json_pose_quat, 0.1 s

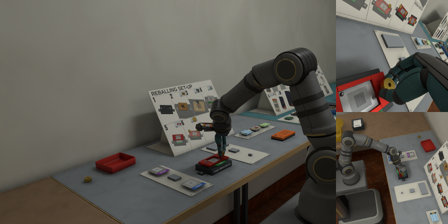R 481 -98 50, 0 1 -100, 50 -87 -1, 17, tips 12 23 104, 18 53 105, 3 53 105. Base. Camera -229 838 487, 71 -67 -23, -69 -72 -5
{"arm": {"position": [0.481, -0.098, 0.050], "rotation": [0.003, -0.967, -0.256, 0.000], "gripper": 0.017, "thumb": [0.012, 0.023, 0.104], "index": [0.018, 0.053, 0.105], "middle": [0.003, 0.053, 0.105]}, "base": [0.000, 0.000, 0.000]}

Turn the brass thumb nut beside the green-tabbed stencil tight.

{"arm": {"position": [0.481, -0.099, 0.049], "rotation": [-0.001, -0.998, 0.055, 0.000], "gripper": 0.002, "thumb": [0.014, 0.042, 0.098], "index": [0.017, 0.043, 0.102], "middle": [0.003, 0.047, 0.103]}, "base": [0.000, 0.000, -0.001]}
